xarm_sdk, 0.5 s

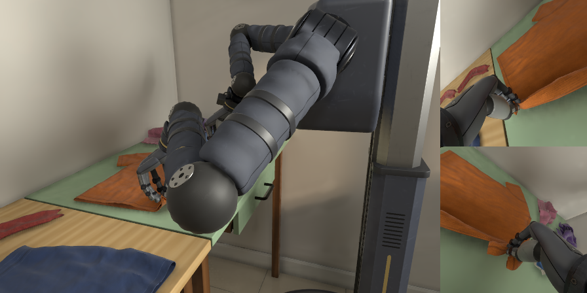R 384 -98 879, -7 1 -100, 97 -22 -8, 0, tips 18 42 125, 23 53 127, 8 51 126, -12 47 122, -27 49 109. L 430 193 844, -8 0 -100, -100 -1 8, 0, tips 13 -39 124, 22 -50 125, 3 -49 125, -13 -47 122, -28 -49 109. Base. Camera 35 823 1201, 33 -89 -31, -94 -34 -4
right.set_servo_cartesian([383.5, -97.6, 878.6, -175.6, 0.1, 77.3])
right.set_gripper_position(0)
right.move_thumb(17.6, 41.8, 125.4)
right.move_index(22.5, 53.4, 126.5)
right.move_middle(8.0, 51.2, 126.0)
right.move_ring(-12.5, 46.6, 122.0)
right.move_little(-27.2, 48.8, 109.3)
left.set_servo_cartesian([430.5, 192.6, 843.9, 175.2, 0.0, -89.6])
left.set_gripper_position(0)
left.move_thumb(13.3, -38.9, 124.1)
left.move_index(21.8, -49.6, 125.4)
left.move_middle(2.6, -49.4, 125.0)
left.move_ring(-12.5, -47.2, 122.0)
left.move_little(-27.8, -48.9, 109.3)
base.move(0.0, 0.0, 0.0)

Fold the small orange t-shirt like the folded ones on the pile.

right.set_servo_cartesian([419.6, -97.5, 896.5, -167.5, 0.2, 85.2])
right.move_thumb(21.6, 86.3, 99.3)
right.move_index(19.0, 26.8, 112.8)
right.move_middle(4.7, 38.4, 118.9)
right.move_little(-27.1, 48.8, 109.3)
left.set_servo_cartesian([444.4, 192.2, 850.7, 167.4, 0.0, -89.6])
left.move_thumb(20.8, -80.2, 99.1)
left.move_index(17.9, -25.5, 112.4)
left.move_middle(5.2, -38.0, 118.2)
left.move_ring(-12.5, -47.8, 121.9)
